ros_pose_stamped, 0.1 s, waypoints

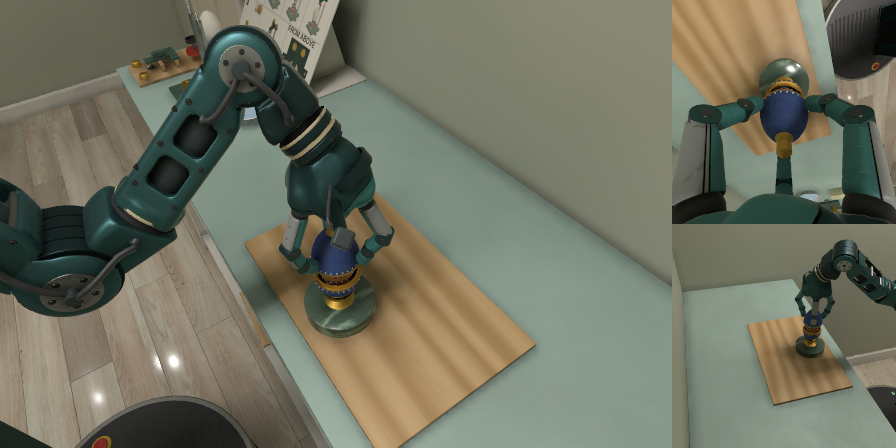R 500 -34 147, 0 0 -100, -70 71 0, 56, tips 0 -36 152, 31 18 152, -32 18 152. Camera 384 -350 557, 24 63 -74, 91 -41 -6
pose: {position: {x: 0.4999, y: -0.0341, z: 0.1470}, orientation: {x: 0.380, y: -0.925, z: 0.001, w: 0.002}}
gripper: {position: 0.0564}
thumb: {thumb_x: 0.0000, thumb_y: -0.0363, thumb_z: 0.1518}
index: {index_x: 0.0314, index_y: 0.0181, index_z: 0.1520}
middle: {middle_x: -0.0320, middle_y: 0.0185, middle_z: 0.1523}

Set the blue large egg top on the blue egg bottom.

pose: {position: {x: 0.4998, y: -0.0350, z: 0.1365}, orientation: {x: 0.380, y: -0.925, z: 0.001, w: 0.002}}
gripper: {position: 0.0542}
thumb: {thumb_x: 0.0000, thumb_y: -0.0354, thumb_z: 0.1524}
index: {index_x: 0.0304, index_y: 0.0181, index_z: 0.1520}
middle: {middle_x: -0.0306, middle_y: 0.0178, middle_z: 0.1520}
